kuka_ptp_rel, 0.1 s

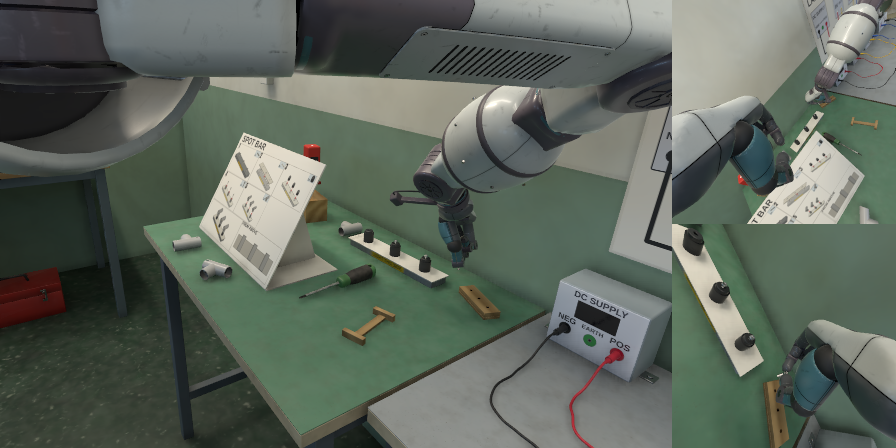R joints 107 45 -122 94 43 -54 67, 780 -304 66, -3 -30 -95, 100 5 -5, 0, tips 24 45 133, 27 71 135, 9 55 88. L joints 96 50 -58 113 86 -78 10, 650 125 454, 0 0 -100, -64 77 0, 5, tips 24 -40 133, 26 -76 135, 8 -54 93. Torso joints 522. Base. Camera -121 -499 496, 81 46 -37, 51 -86 4

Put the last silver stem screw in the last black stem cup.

R: PTP_REL {A1 0.19, A2 -1.46, A3 0.08, A4 -0.83, A5 0.59, A6 2.25, A7 -2.45}
L: PTP_REL {A1 0.03, A2 -0.05, A3 -0.02, A4 0.02, A5 -0.04, A6 -0.03, A7 0.06}
L: GRIP(4.2)
